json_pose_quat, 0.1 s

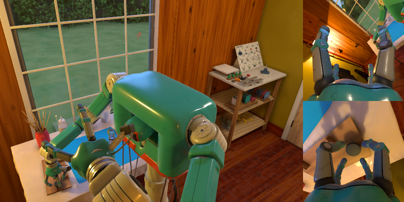R 376 -402 46, -2 1 -100, 100 -1 -2, 54, tips 0 -34 123, 34 0 123, 0 33 123, -34 0 123. L 431 200 755, -13 -99 -11, -98 14 -14, 126, tips 0 73 123, 73 0 123, 0 -73 123, -73 0 123. Base. Camera 588 625 1101, -57 -66 -50, -77 64 3
{"right": {"position": [0.376, -0.402, 0.046], "rotation": [0.009, -0.710, -0.704, 0.002], "gripper": 0.054, "thumb": [0.000, -0.034, 0.123], "index": [0.034, 0.000, 0.123], "middle": [0.000, 0.033, 0.123], "ring": [-0.034, 0.000, 0.123]}, "left": {"position": [0.431, 0.200, 0.755], "rotation": [0.469, 0.450, -0.593, 0.475], "gripper": 0.126, "thumb": [0.000, 0.073, 0.123], "index": [0.073, 0.000, 0.123], "middle": [0.000, -0.073, 0.123], "ring": [-0.073, 0.000, 0.123]}, "base": [0.000, 0.000, 0.000]}

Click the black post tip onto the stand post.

{"right": {"position": [0.375, -0.403, 0.034], "rotation": [0.008, -0.710, -0.704, 0.002], "thumb": [0.000, -0.033, 0.123]}}
